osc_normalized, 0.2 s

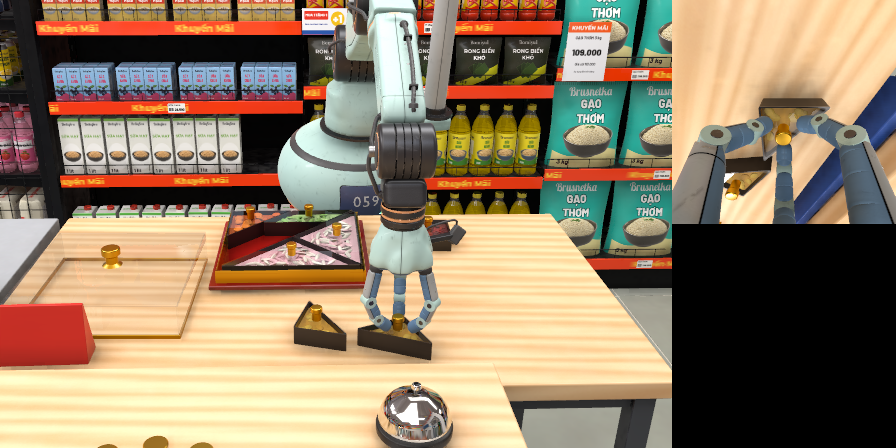R 616 -163 868, 0 0 -100, 92 -39 0, 29, tips 0 -22 147, 21 12 147, -18 11 147. Base. Camera 1453 -523 1414, -87 28 -40, 30 95 0

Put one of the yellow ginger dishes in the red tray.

[0.001, -0.002, -0.009, 0.000, 0.000, 0.000, 0.73, 0.000, 0.025, -0.003, -0.020, -0.010, -0.003, 0.015, -0.010, 0.000, 0.000, 0.000, 0.000]
